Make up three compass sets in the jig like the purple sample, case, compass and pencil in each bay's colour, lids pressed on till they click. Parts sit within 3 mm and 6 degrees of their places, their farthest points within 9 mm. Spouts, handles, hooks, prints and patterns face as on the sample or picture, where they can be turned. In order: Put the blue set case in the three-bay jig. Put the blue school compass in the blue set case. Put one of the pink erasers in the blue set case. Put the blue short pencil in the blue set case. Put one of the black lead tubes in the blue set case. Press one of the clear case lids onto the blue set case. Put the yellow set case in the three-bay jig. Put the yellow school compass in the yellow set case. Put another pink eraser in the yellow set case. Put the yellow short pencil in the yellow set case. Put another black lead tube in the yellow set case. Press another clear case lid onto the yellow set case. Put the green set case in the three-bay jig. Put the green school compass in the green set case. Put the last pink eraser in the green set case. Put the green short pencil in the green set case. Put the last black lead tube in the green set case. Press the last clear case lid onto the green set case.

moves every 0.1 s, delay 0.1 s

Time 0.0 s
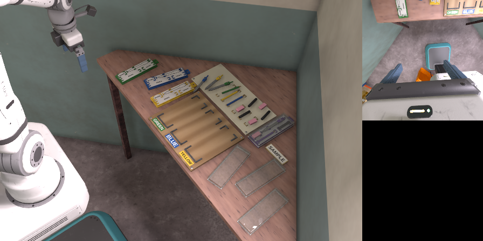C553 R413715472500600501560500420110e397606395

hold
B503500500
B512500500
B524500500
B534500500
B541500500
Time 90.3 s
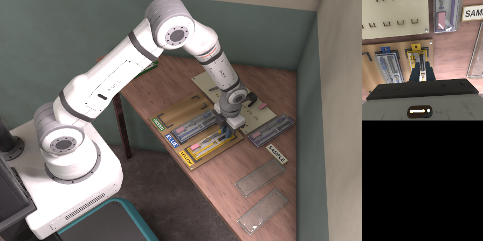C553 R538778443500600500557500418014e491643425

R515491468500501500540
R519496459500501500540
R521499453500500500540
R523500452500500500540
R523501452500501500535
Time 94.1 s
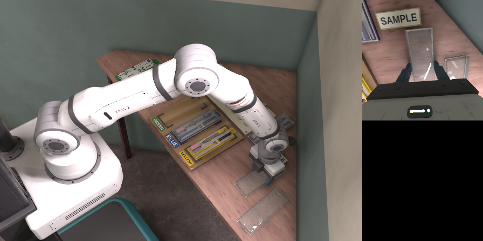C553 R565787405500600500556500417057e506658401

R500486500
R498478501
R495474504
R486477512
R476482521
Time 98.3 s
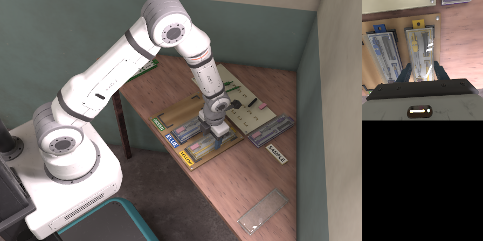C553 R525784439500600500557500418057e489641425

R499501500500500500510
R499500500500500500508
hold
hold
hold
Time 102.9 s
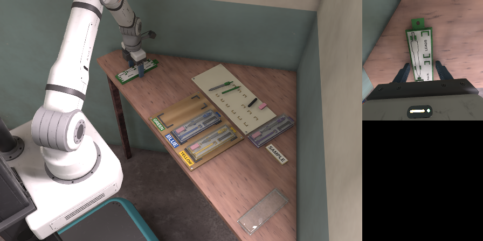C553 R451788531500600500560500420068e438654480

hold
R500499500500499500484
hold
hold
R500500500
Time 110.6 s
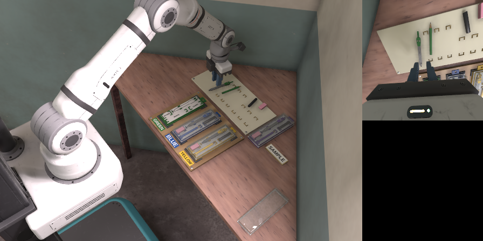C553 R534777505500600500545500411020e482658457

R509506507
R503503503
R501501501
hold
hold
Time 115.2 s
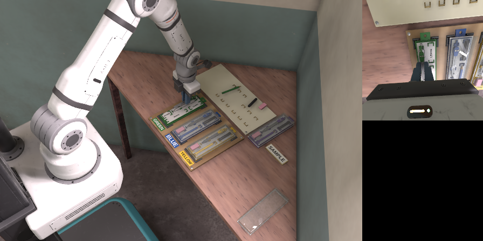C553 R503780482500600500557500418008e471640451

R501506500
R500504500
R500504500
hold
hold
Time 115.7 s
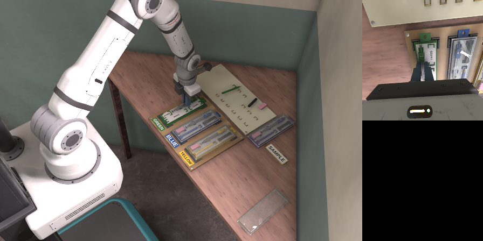C553 R503784483500600500557500418008e473643452

R500500500500500500510
R500500500500500500505
hold
hold
hold
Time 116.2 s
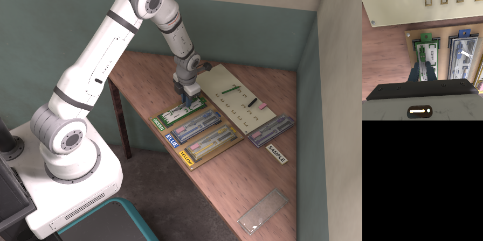C553 R503784483500600500557500418017e473643452

hold
hold
R500495500
R500490500
R502485500
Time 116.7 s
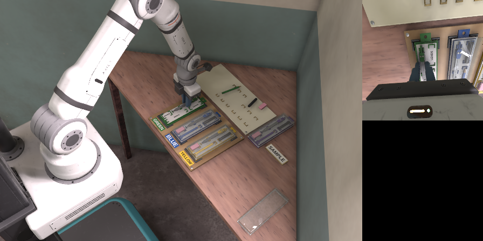C553 R503783483500600500557500418013e472643452

R506483499500499500500
R518484499
R530487500500499500512
R543493500500498500500
R551498500500497500500
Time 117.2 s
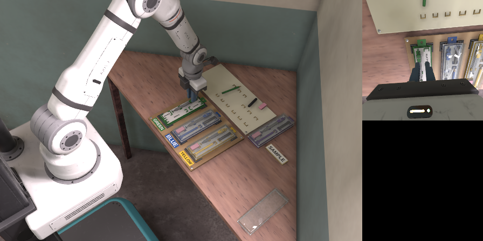C553 R510775482500600500558500419015e473639448

R555501499500497500500
R555501499
R555500499500498500500
R555500499501497500500
R556500499501497499500
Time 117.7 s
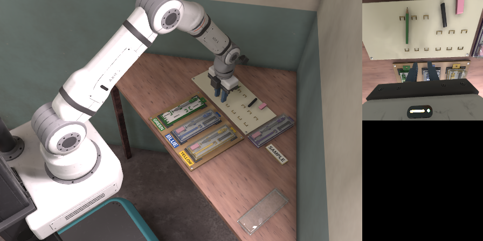C553 R538775482499600500562500421025e485650445

R555501500500497499500
R554503500
R552506499500498499500
R544509499500498499500
R534511500500498500500
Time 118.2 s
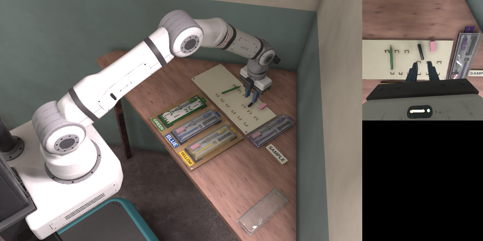C553 R566776482500600500565500424025e498668443

R521510501
R511507500
R504503500
R502501500
hold
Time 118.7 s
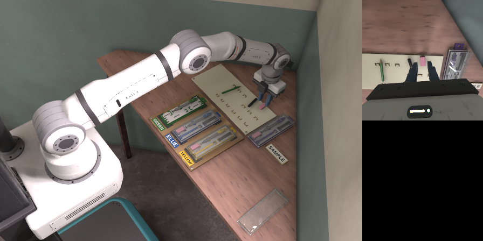C553 R577780482499600500567500425025e503681442

hold
hold
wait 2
R499504500
R498508499
R499512499
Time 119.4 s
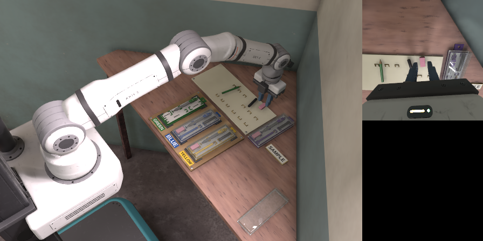C553 R577781482500600500567500425025e503682442

R500512499
R500509500
R499506500
hold
R500501500
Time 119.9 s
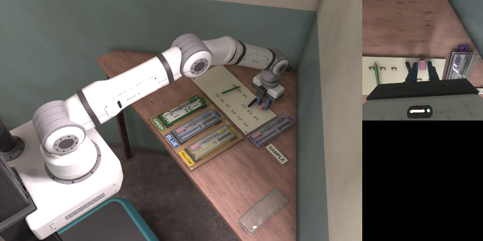C553 R576786481500600500567500425025e504685443

R500500500500500499486
hold
R500499500
hold
hold
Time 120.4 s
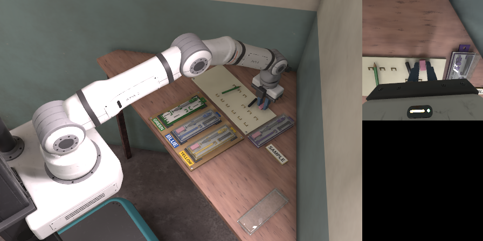C553 R576786481500600500567499425016e504685443

hold
R500500500500500500495
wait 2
R500494500
R499487500
R497480499
R493476499
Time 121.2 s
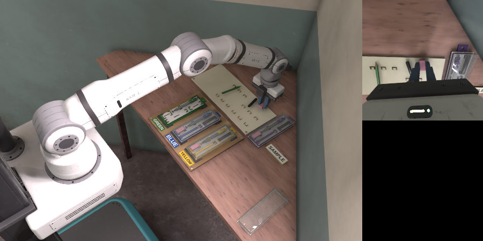C553 R576784481500600500567499425015e503683443

R480478497
R466483496500501501500
R452490494500502501500
R444495493500502500500
R440499492500502500500
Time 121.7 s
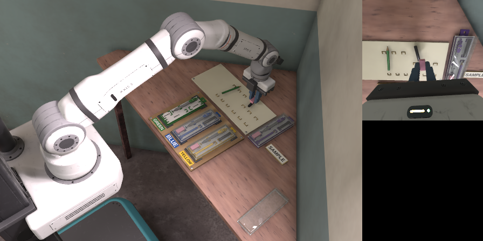C553 R564775480500600500566500424015e497664442

R440499491500502501500
R441500492500503501500
R441500492
R440500492500502501500
R441499492499502501500
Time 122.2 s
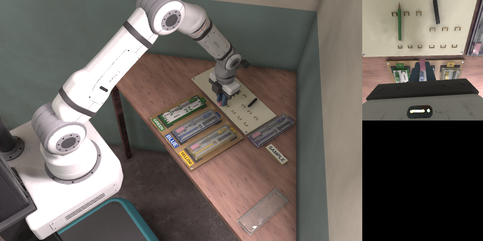C553 R533775476501600500562500422015e483645442

R442499492499503500500
R441500493
R441502492500502501500
R444504492500502501500
R452507493500502501500
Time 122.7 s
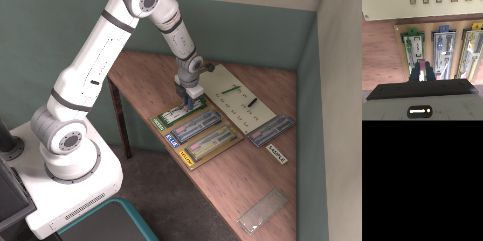C553 R502775472501600500559500419015e470634444

R462508495500502500500
R476508497
R487506498
R495503499
hold
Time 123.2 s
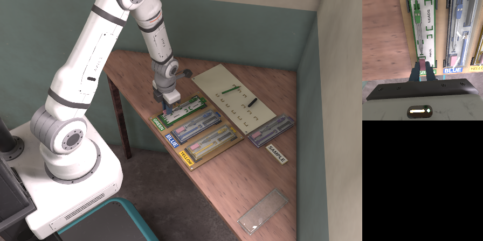C553 R485779470501600500557500418015e464633447

hold
R500500500
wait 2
R500503500
R500507499
R500508499
R500506500
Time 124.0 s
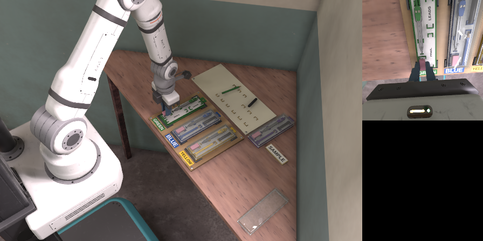C553 R484781469500600500557500418015e465634448

R500504500
R500503500
R500502500
hold
hold
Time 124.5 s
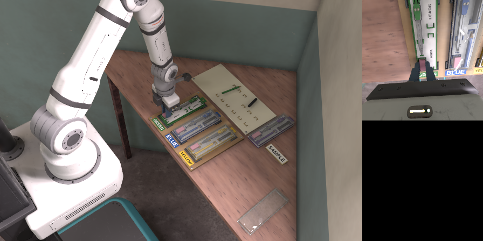C553 R485783469500600500557500418015e466636450

hold
R500500500500500500510
R500500500500500500505
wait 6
R500497500
R500493500
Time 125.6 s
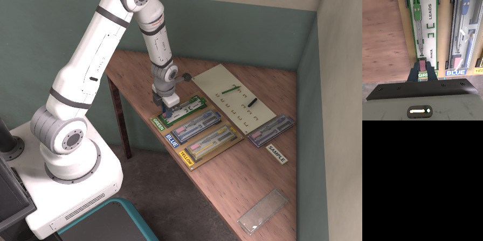C553 R484783469500600500557500418020e466636450

R501488500
R502485501
R510484505
R521486511500501500500
R533491518500502500496
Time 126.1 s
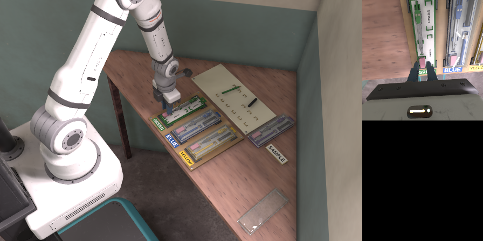C553 R486777470500600500557500418020e464632446

R542497523500503500500
R547500525500504500500
R549501526500504500500
R549500526500503500500
R549500526500503500500
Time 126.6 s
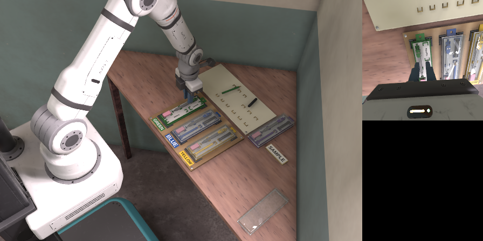C553 R507775482500600500553500415016e471638448

R549500526500503500500
R549501526501504500500
R548502526501504499500
R548504525500503499500
R543507523500502499500
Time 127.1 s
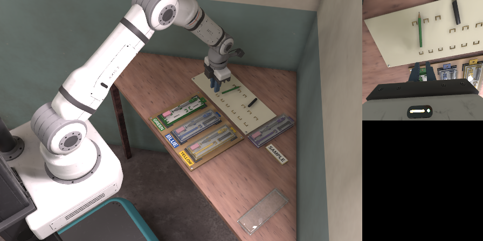C553 R533775495499600500547500412016e482652452

R535511519500502500500
R524511513501502499500
R514508507
R506504503
R502502502500500500500
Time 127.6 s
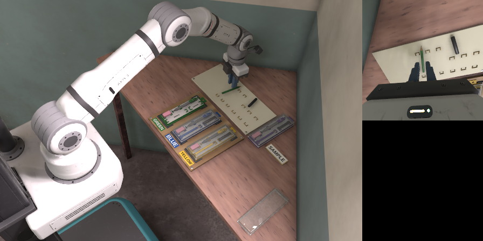C553 R549780504500600500544500410016e489668455

hold
hold
hold
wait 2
R500504500
R500509499
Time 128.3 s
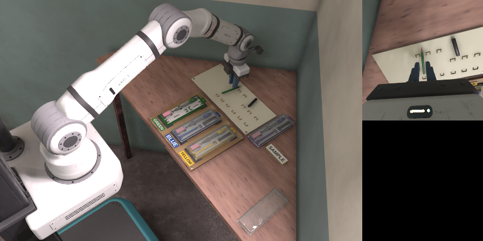C553 R549780504500600500544500410016e490670456

R501514499
R501514500
R500511500
R499507500
hold
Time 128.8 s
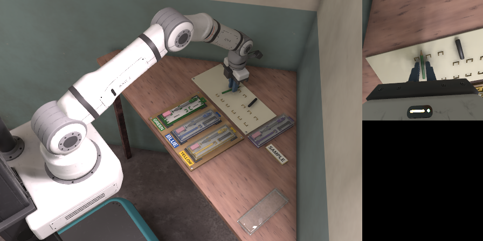C553 R550786504500600500544500410016e491674456

hold
R500500500500500500484
hold
hold
hold
hold
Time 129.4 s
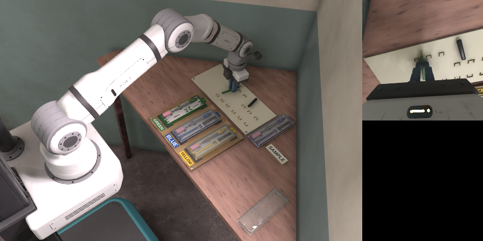C553 R550787504500600500544500410007e491674457

hold
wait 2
R500493499
R500486499
R498478498
R494475497
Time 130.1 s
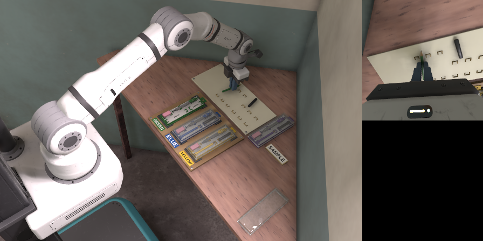C553 R549784504500600500544500410006e491672456

R484477490500499500500
R472482483500498500500
R461489475500497500500
R455495471500496500500
R451499469500496500500
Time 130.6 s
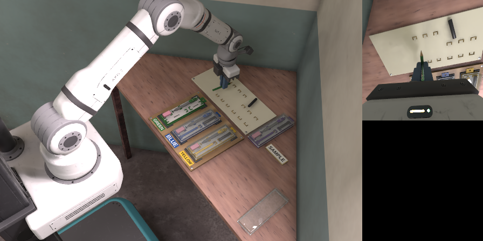C553 R537775496501600500547500412006e484656452

R451500469500496501500
R451500469499496501500
R451500469499496501500
R452502469500496500500
R453505470500496500500
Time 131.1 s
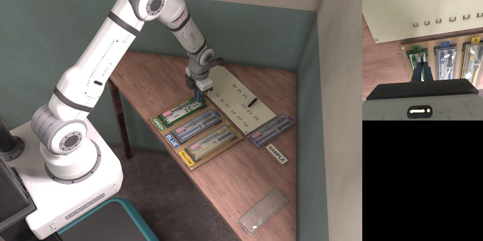C553 R511775480500600500553500415006e474640447

R460508475
R469510481499498501500
R481510487
R490507493500499500500
R496504497
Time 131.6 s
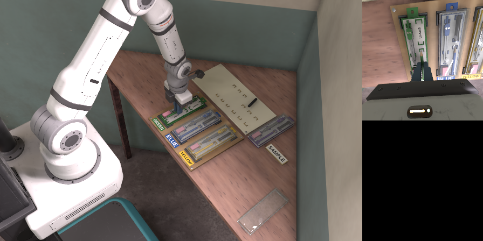C553 R495780469500600500557500418006e469635445

hold
hold
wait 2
R501503500
R501506500
R501507500
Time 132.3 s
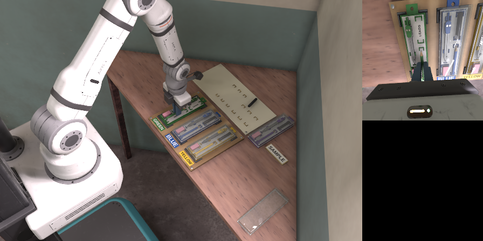C553 R495781469500600500557500418006e470635446

R500506500
R500505500
R500504500
hold
hold
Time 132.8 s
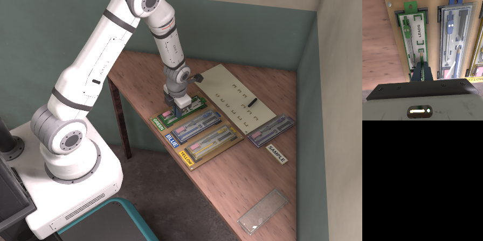C553 R495784469500600500557500418006e472638447

hold
R500500500500500500510
R500500500500500500506
hold
hold
R500497500
